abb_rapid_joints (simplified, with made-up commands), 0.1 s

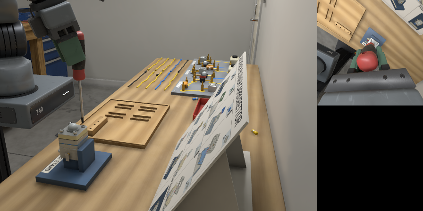R joints 44 13 100 20 67 -93, 412 -258 1090, 23 20 -95, 66 -75 0, 33. Torso joints 504. Base. Camera 707 -832 1221, -18 92 -36, 98 20 1
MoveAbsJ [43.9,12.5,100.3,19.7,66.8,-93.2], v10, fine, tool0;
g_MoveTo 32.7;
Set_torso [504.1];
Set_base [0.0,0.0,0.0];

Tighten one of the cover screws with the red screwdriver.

MoveAbsJ [43.0,18.8,91.8,16.9,77.6,-119.1], v400, fine, tool0;
g_MoveTo 0.0;
Set_base [0.1,0.0,0.0];
